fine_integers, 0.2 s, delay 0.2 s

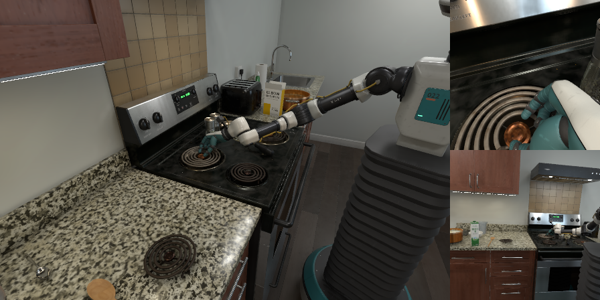R 443 -739 943, 67 -10 -73, -19 -98 -3, 20, tips 15 22 124, 15 70 125, 6 43 74, -10 40 66, -21 39 59. Base. Camera 1040 18 1494, -61 -62 -49, -71 71 -1
44326,-73930,94317,28755,-2882,11358,1980,1492,2170,12423,1536,6972,12493,618,4327,7406,-965,3997,6618,-2106,3875,5935,0,0,0

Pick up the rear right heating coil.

45166,-73371,97257,28981,-2913,11115,1792,1480,2372,12426,1522,6983,12492,605,4331,7428,-967,4002,6647,-2082,3877,5937,-12,13,-3
